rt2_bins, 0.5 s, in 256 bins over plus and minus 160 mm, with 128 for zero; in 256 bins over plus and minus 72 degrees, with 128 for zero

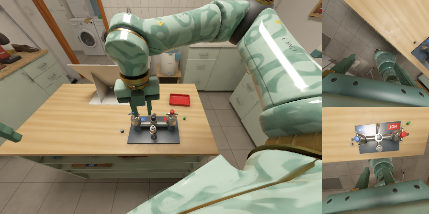R 363 -85 256, 0 0 -100, -32 -95 0, 34. L 413 303 281, 0 0 -100, 0 -100 0, 110. Base. Head -27 48. Camera 131 -36 539, 59 -30 -75, -45 -89 0

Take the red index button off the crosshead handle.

0 143 43 95 128 128 91 176 128 128 128 128 128 128 0 128 128 128 128 128
